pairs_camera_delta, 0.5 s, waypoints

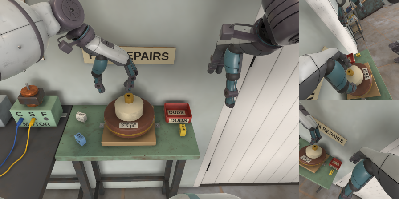R 189 -44 539, -4 75 66, -3 -66 75, 119, tips 21 -14 152, 30 130 154, 6 130 155. L -111 -44 662, -6 76 65, -96 15 -25, 62, tips 22 -15 153, 34 -97 155, 9 -97 155. Base. Camera 1432, 4 -76 -65

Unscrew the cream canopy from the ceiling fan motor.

R: position x=+0 y=+0 z=+1 rotation rx=-0.1 ry=-0.1 rz=+0.1 thumb thumb_x=+0 thumb_y=+0 thumb_z=+0 index index_x=+0 index_y=+0 index_z=+0 | L: position x=+34 y=+27 z=+67 rotation rx=-1.1 ry=+18.8 rz=+15.4 grip=-5 thumb thumb_x=+0 thumb_y=-4 thumb_z=+0 index index_x=+0 index_y=+1 index_z=+0 middle middle_x=+0 middle_y=+1 middle_z=+0 | base forward=+0 left=+0 turn_left=+0.0
